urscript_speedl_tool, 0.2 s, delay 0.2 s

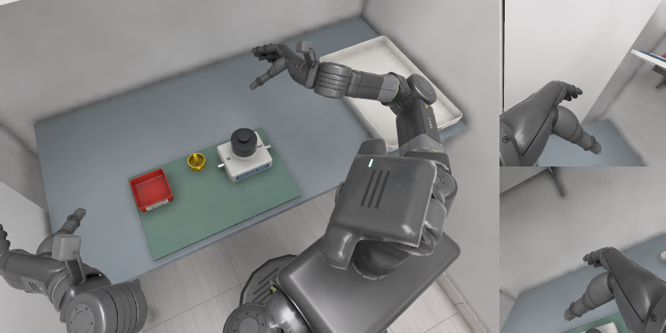R 13 614 633, -86 50 8, 7 -5 100, 96, tips 15 -12 123, 21 106 124, 4 106 125, -13 107 122, -28 104 102. L -338 496 171, -33 45 83, 94 13 30, 96, tips 15 12 123, 21 -106 124, 4 -106 125, -13 -107 122, -28 -104 102. Base. Camera 1825, 0 88 48, 100 0 0

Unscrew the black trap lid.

speedl(in_tool([-0.001, 0.000, -0.003, 0.00, 0.00, 0.00]), a=5) # right
rq_move(0) # right
set_thumb([0.000, 0.000, 0.000]) # right
set_index([0.000, 0.000, 0.000]) # right
set_middle([0.000, 0.000, 0.000]) # right
set_ring([0.000, 0.000, 0.000]) # right
set_little([0.000, 0.000, 0.000]) # right
speedl(in_tool([0.001, 0.003, -0.002, 0.00, 0.00, 0.00]), a=5) # left
rq_move(0) # left
set_thumb([0.000, 0.000, 0.000]) # left
set_index([0.000, 0.000, 0.000]) # left
set_middle([0.000, 0.000, 0.000]) # left
set_ring([0.000, 0.000, 0.000]) # left
set_little([0.000, 0.000, 0.000]) # left
set_base([0.020, 0.019, 0.02])
